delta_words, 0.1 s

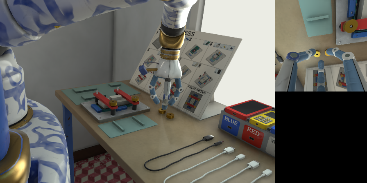R 107 307 740, -1 100 0, 7 0 100, 35, tips 0 -25 146, 22 12 146, -22 13 146. Base. Camera 359, 2 35 94, 100 -6 0

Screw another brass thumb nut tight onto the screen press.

R right 17 down 10 near 4 ccw 19 open 1t500500499i500500500m500500500 B500500500
